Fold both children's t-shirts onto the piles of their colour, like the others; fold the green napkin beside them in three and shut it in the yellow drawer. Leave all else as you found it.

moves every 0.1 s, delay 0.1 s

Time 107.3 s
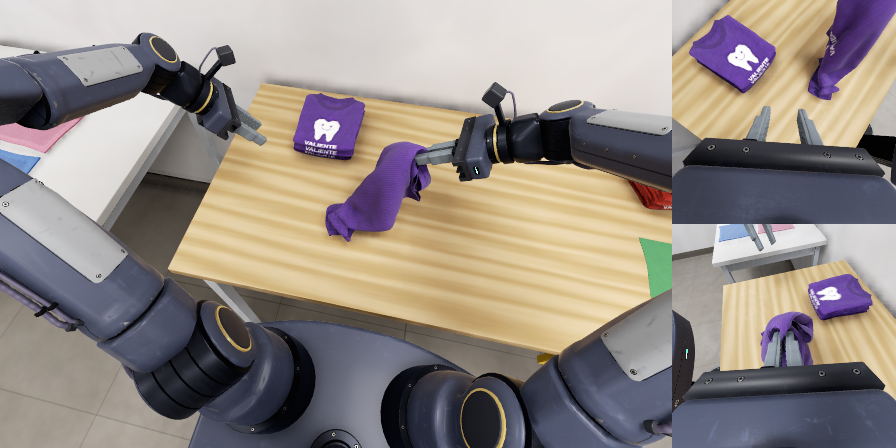C560 R542623355425559531538500593005e589542274 L461629379555582519535498406039e414548298 E512560

R517517494499501499500 L502501499499496503500
R517517494499501499500 L502501499500496503500
R517517494 L502501499500496503500
R518517494500500499500 L503501499499496503500
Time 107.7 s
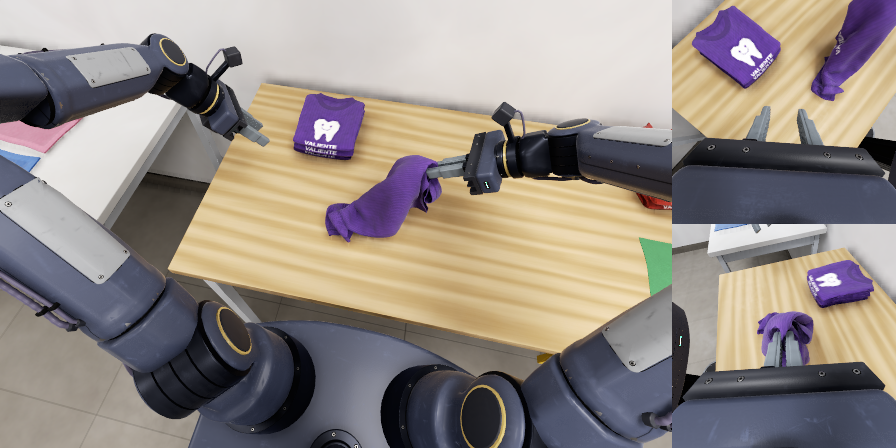C560 R549631353426560531539500592005e592544275 L462630379550584521541499409039e416546298 E512560

R518517494500500498500 L503501499499496503500
R518517494 L503501500499496503500
R517517494499500499500 L502501500499495503500
R518516494499500499500 L503502499499496503500
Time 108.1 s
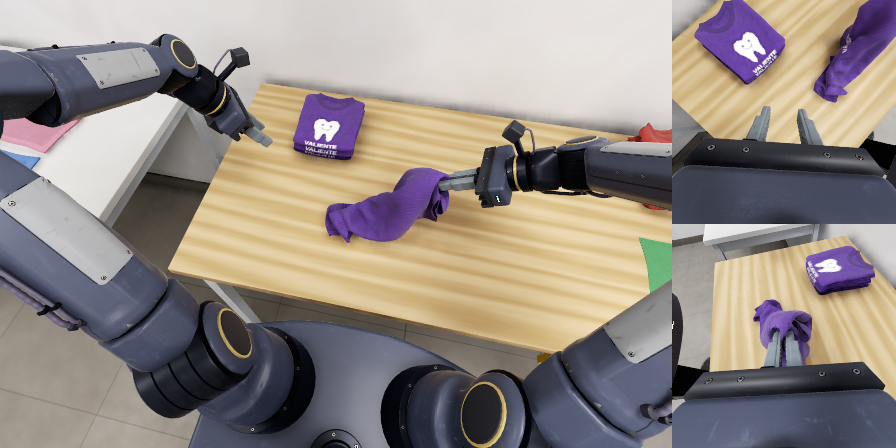C560 R557638351427561530538500592005e595547277 L463631379545586523546499411039e418545298 E512560

R519516494 L504502499498496503500
R519515494500500498500 L504502499498496503500
R519515494 L505502500498496503500
R518515494499500499500 L504502500498496503500
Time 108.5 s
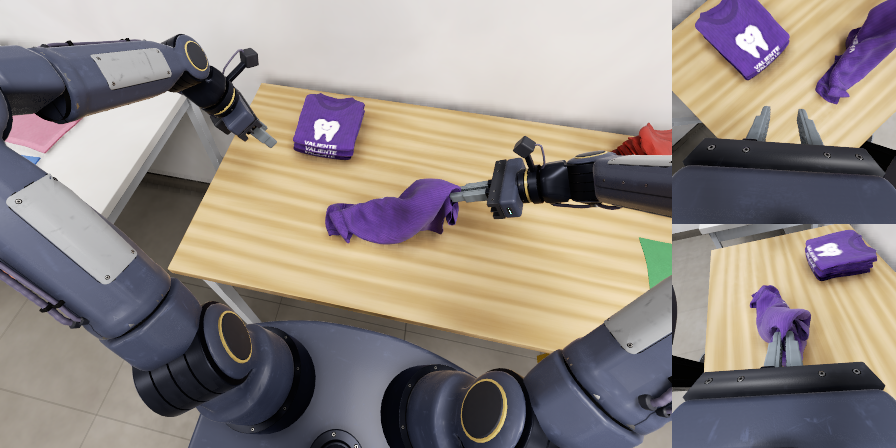C560 R565645348428563530538500592005e598550279 L465632379540589523552499414039e420545299 E512560

R518515494499501499500 L504502500498496503500
R518515494500501498500e505508506 L504502499498495503500
R519515493500500498500e505508506 L504502499498495503500
R519515493 L504502499498496503500
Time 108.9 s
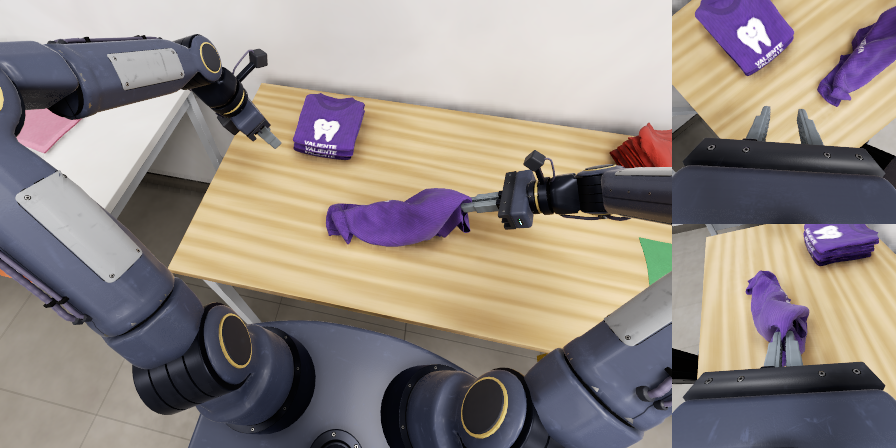C560 R572652346430565529538500592005e601553281 L467633380534591523557499418039e423544300 E512560

R518515494499500499500 L504502499498496502500
R519516494 L505502499499496502500
R519516494500500498500 L504502499499496503500
R518515493500500498500 L504502499498496503500
